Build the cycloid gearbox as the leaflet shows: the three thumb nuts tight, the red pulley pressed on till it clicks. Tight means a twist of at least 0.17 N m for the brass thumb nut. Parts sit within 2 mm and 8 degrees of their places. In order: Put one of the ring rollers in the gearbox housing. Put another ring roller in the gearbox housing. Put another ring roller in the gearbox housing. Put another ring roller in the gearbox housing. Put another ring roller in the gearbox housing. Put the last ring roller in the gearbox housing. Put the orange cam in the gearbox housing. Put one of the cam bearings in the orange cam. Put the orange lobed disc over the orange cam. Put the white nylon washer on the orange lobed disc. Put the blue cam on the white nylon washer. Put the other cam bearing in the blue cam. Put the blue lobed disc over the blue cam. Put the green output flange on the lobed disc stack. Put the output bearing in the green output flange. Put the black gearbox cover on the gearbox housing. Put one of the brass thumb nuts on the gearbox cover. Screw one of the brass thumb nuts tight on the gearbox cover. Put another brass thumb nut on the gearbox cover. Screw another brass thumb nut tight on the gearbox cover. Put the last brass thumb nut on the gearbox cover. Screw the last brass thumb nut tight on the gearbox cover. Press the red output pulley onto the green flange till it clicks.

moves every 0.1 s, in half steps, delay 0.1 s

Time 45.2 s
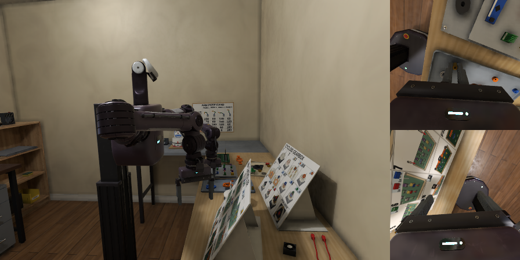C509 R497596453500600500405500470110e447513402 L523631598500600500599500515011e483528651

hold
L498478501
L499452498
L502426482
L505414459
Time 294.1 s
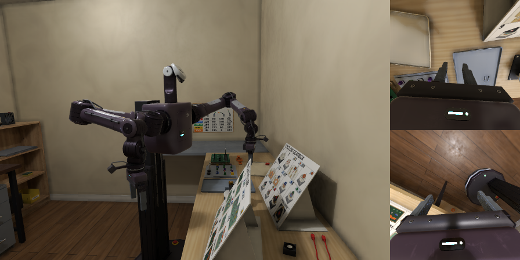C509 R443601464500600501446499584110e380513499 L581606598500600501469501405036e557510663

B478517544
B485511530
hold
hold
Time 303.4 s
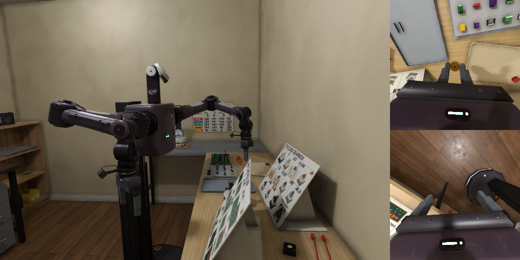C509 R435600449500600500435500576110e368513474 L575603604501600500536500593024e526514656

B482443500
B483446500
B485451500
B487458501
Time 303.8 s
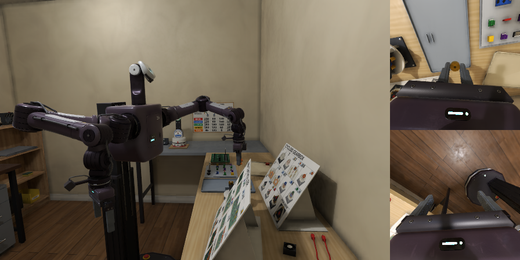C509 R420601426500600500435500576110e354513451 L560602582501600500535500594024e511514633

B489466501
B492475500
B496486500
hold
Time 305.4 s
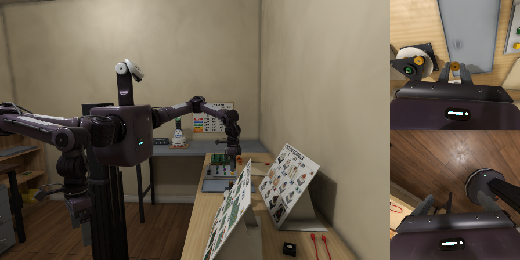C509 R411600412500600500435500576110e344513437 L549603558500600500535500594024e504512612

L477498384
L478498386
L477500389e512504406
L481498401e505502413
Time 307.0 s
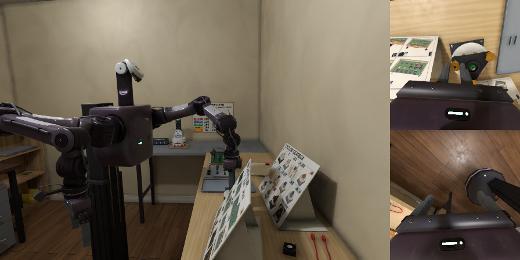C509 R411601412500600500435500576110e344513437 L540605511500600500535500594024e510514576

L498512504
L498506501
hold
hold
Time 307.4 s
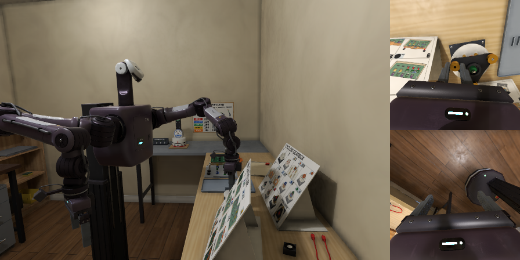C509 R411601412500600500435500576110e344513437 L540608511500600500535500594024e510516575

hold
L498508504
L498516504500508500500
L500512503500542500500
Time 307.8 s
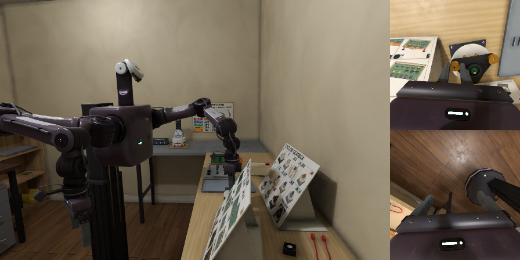C509 R411601412500600500435500576110e344513437 L540610511500600500536500593024e510516575

L500504503500578500500e495482489
L500502503499596498500
L500502503499600498500
L500502503500600500500e490474483
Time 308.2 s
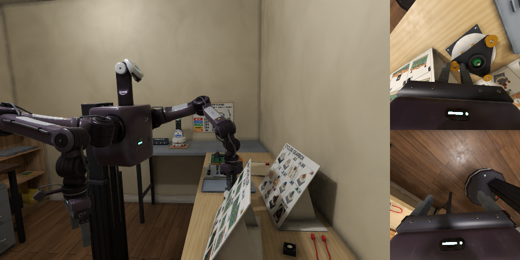C509 R411601412500600500435500576110e344513437 L540611511500600499582500558024e510514574

L500502503502600499500
L500502503502600499500
L500502503500598500500e495492493
L500502503499598498500e502504499
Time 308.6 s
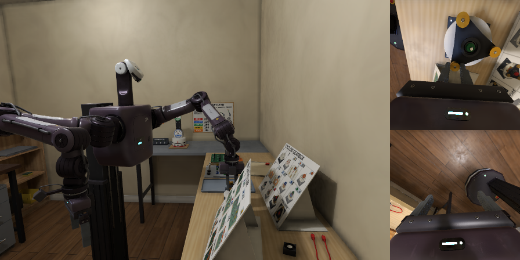C509 R411601412500600500435500576110e344513437 L540611511500600500599500486024e508508571

L500502503499592498515
L500502503500558500507
hold
hold
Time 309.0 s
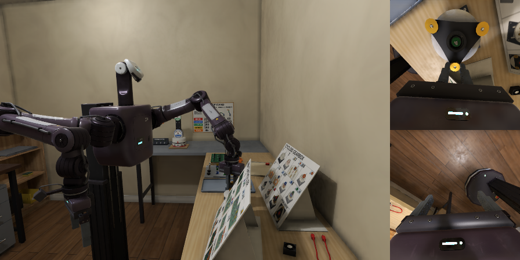C509 R411601412500600500435500576110e344513437 L540611511500600500578500437024e507507571

hold
hold
L498496504499494498500
L500496503499458498500
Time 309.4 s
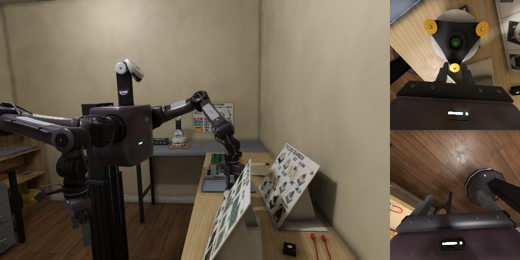C509 R411601412500600500435500576110e344513437 L540611511500600500578500437031e507507571

L498498501500418500500
L500500503501402502500
L500498503500400500500
L498498501500398500500e506524505
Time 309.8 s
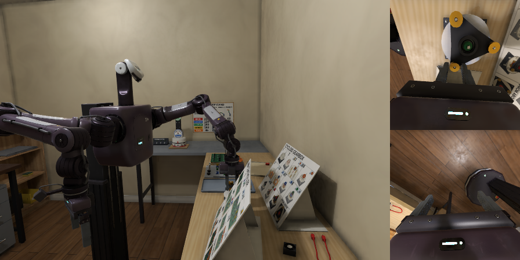C509 R411601412500600500435500576110e344513437 L540611511500600500600500493031e509512573

L497498502500398500500
L498498504500400500500
L500498503500400500500e504520502
L500500503500398500500e500504497
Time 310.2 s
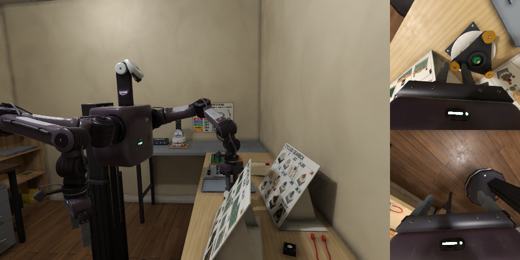C509 R411601412500600500435500576110e344513437 L540611511500600500576500565031e511517575

L498498501498406501469
L498498501498442501500
L498500504
hold
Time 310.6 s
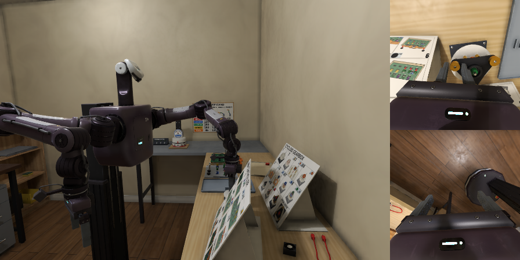C509 R411601412500600500435500576110e344513437 L540611511500600500531500595031e511519576

hold
hold
hold
hold
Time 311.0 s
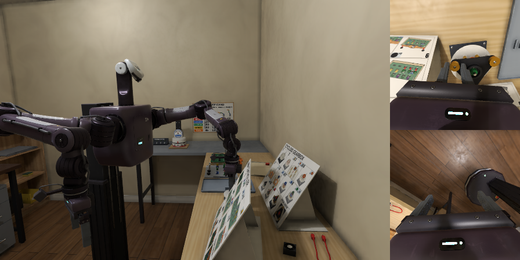C509 R411601412500600500435500576110e344513437 L540611511500600499532501595025e511519576

hold
hold
L500498503500506500500
L500498503500542500500
L500498503500582497500e494476487
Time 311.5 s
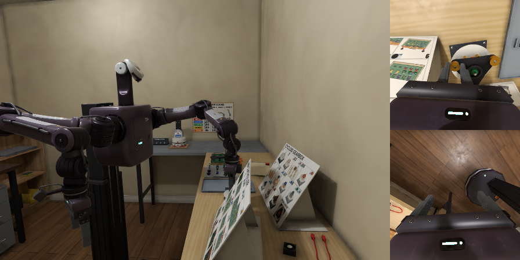C509 R411601412500600500435500576110e344513437 L540611511499600500537501593024e511519576

L500498503500598497500
L500498503500600500500
L500498503500602500500e491472484
L500498503500602497500
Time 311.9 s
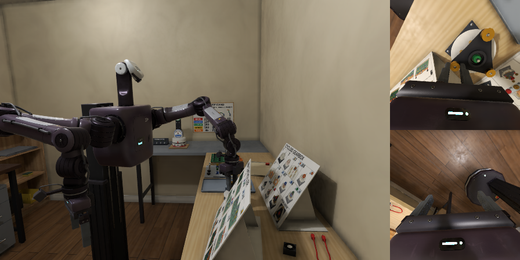C509 R411601412500600500435500576110e344513437 L540611511499600500590501543024e510514574

L500498503500600497500
L500498503502600499500
L500498503500600500500e495488489
L500498503499594498514
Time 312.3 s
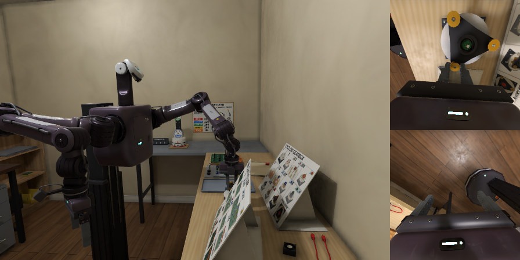C509 R411601412500600500435500576110e344513437 L540611511500600500595500468024e508509572

L500498503499558498507e499500496
L500498503502520499500
L500498503500504500500
hold
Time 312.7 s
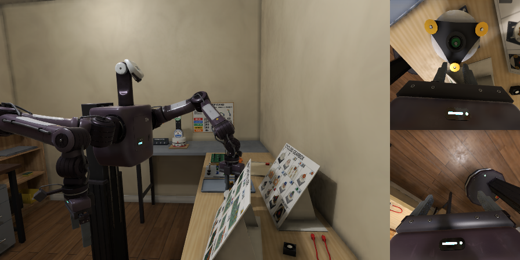C509 R411601412500600500435500576110e344513437 L540611511500600500577500437038e508508571

hold
L497500502500492500500
L497500502500456500500
L500500503500418500500
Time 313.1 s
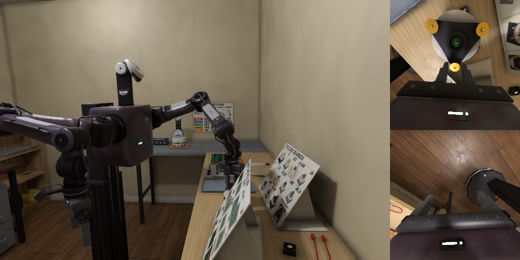C509 R411601412500600500435500576110e344513437 L540611511500600500581500442031e508508571

L500498503500402500500
L500498503500400500500e506522505
L497500502500400500500
L498500501500398500500
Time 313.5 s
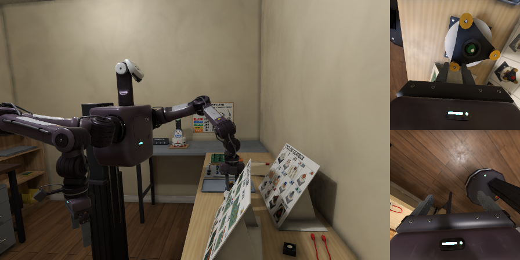C509 R411601412500600500435500576110e344513437 L540611511500600500599500512031e510513574

L500498503500398500500
L500498503498400501500e503512500
L497500502498400501500e500502497
L497498502500406500469
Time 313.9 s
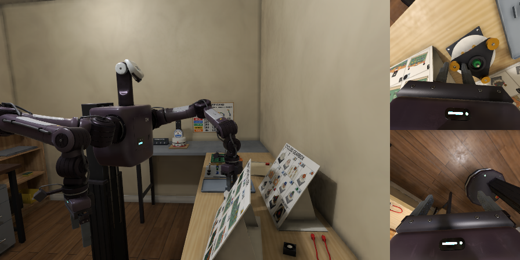C509 R411601412500600500435500576110e344513437 L540611511500600500563500578031e511518575

L498498501500442500500
L500500503500480500500
hold
L500498503500508500500
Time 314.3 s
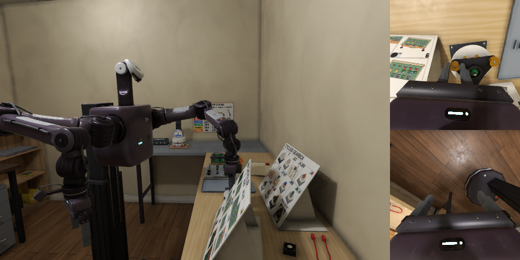C509 R411601412500600500435500576110e344513437 L540611511500600500531500595024e511520576

L500498503500544500500
L500500503499582498500e495480493
L500498503499598498500
L500498503500600500500
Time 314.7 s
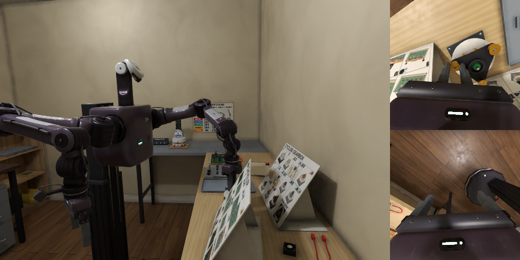C509 R411601412500600500435500576110e344513437 L540611511500600499567500574024e511517575

L500498503500600500500e492474486
L500498503499602498500
L500498503500602497500
L500498503500602497515e489472481
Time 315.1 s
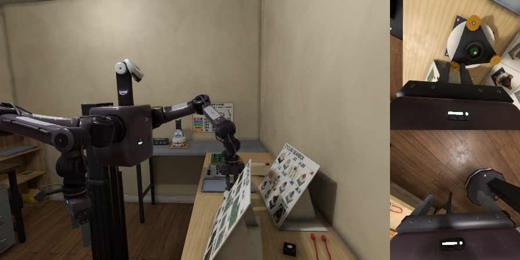C509 R411601412500600500435500576110e344513437 L540611511500600499600500506024e509512573

L500498503502602499507e491480487
L500498503500594500500
L500498503499558498500
hold
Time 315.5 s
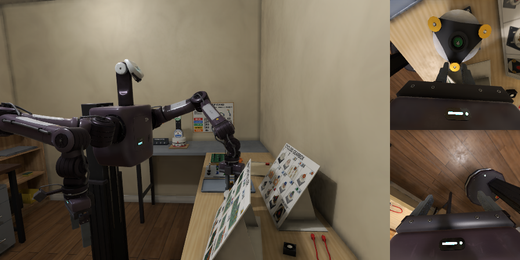C509 R411601412500600500435500576110e344513437 L540611511500600500580500439031e508508571

L498500504500502500500
hold
L498498501
hold
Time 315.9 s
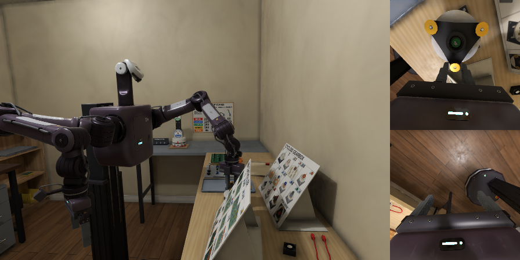C509 R411601412500600500435500576110e344513437 L540611511500600500577500437031e507507571

hold
hold
L500500503500456500500
L500500503500414500500
L500500503500400500500
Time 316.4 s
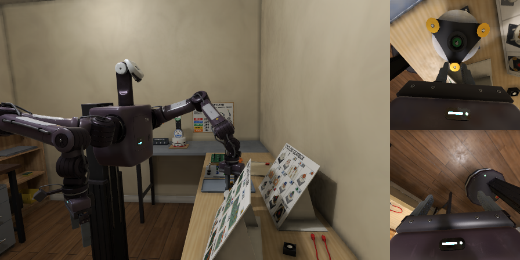C509 R411601412500600500435500576110e344513437 L540611511500600500585500448031e508508571

L500498503500400500500
L497498502500400500500e506524505
L497500502500398500500
L500500503500398500500
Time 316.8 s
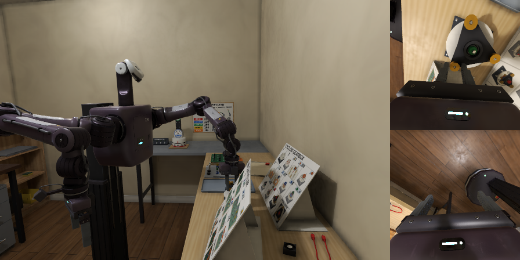C509 R411601412500600500435500576110e344513437 L540611511500600500595500531031e510516575

L500500503500400500500e504518502
L498498504500400500500e500504497
L497498502500406500469
L498498501500442500500
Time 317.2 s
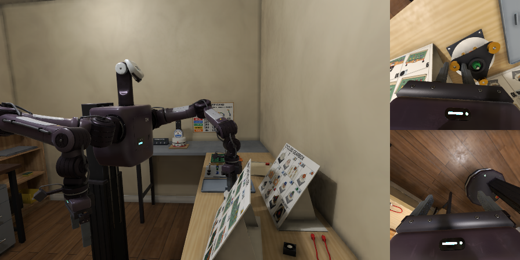C509 R411601412500600500435500576110e344513437 L540611511500600500555500583031e511518575

L500500503498480501500
hold
hold
hold
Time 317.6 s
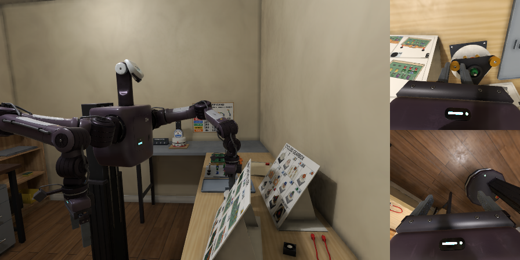C509 R411601412500600500435500576110e344513437 L540611511500600500531500595024e511520576

L498500504500508500500
L498500504500544500500e496482491
L498500504500580500500
L498500504500598497500
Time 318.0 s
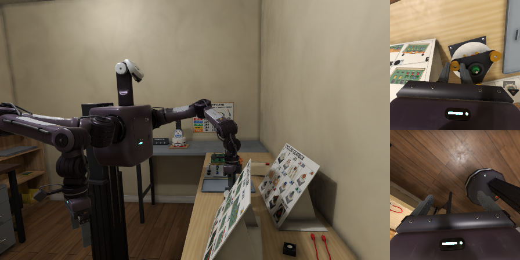C509 R411601412500600500435500576110e344513437 L540611511500600499552501585024e511518575

L500500503500602497500
L500500503500602500500e491474484
L500500503502602499500
L500500503502602499500
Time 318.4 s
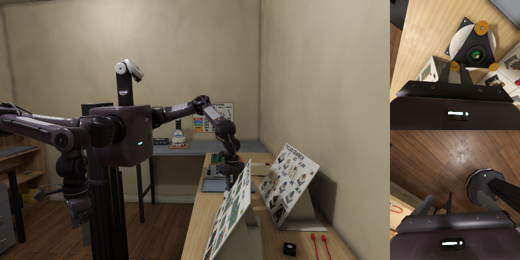C509 R411601412500600500435500576110e344513437 L540611511500600499599500515024e509511573

L500500503502600499500
L501500504499600498500
L501500504499594498514e498494497
L501500504500558497507
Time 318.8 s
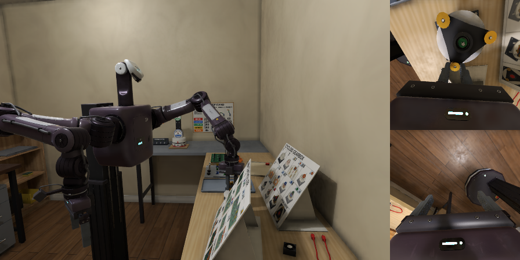C509 R411601412500600500435500576110e344513437 L540611511500600499587500451024e508508571

L501498504502520499500
hold
L498498501499492498500
L497498500499456498500
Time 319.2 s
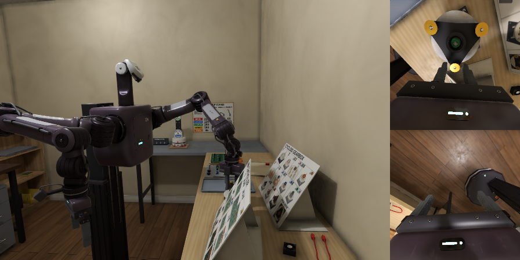C509 R411601412500600500435500576110e344513437 L540611511500600500578500437036e508508571

L498500501500418500500
L500500503498402501500
L500498503498398501500
L497498502500400500500
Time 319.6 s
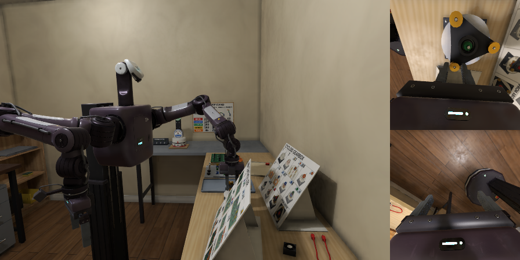C509 R411601412500600500435500576110e344513437 L540611511500600499600500493031e509512573

L497500502500400500500e506524501
L500500503500400500500
L500498503500400500500e502510499
L498498501498398501500e500504497
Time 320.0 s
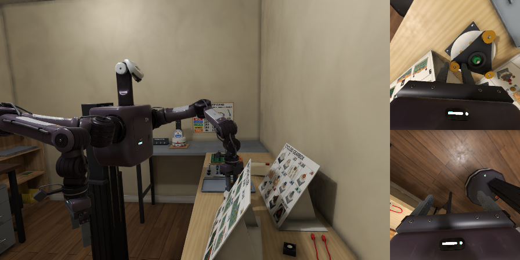C509 R411601412500600500435500576110e344513437 L540611511500600500577500564031e511518575

L498498501498406501469
L498500504500442500500
L498500504500480500500
hold
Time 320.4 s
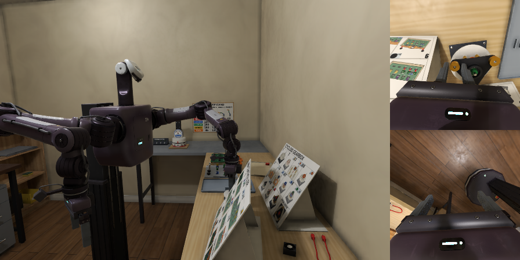C509 R411601412500600500435500576110e344513437 L540611511500600500531500595024e511520576

hold
hold
L500498503500508500500
L500498503500544500500
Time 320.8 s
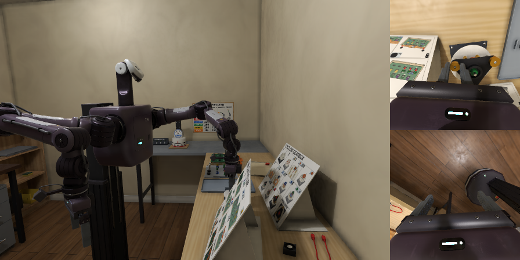C509 R411601412500600500435500576110e344513437 L540611511500600500532500595024e511520576

L500498503500580500500e495478489
L500498503500598500500
L500498503500600497500
L500498503499600498500
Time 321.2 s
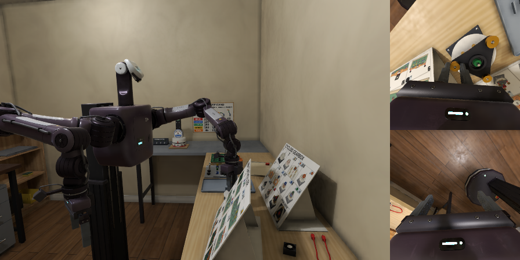C509 R411601412500600500435500576110e344513437 L540611511500600500580501560024e510517575

L500498503500602500500e491474484
L500498503502602499500
L500498503500602497500
L500498503499600498500
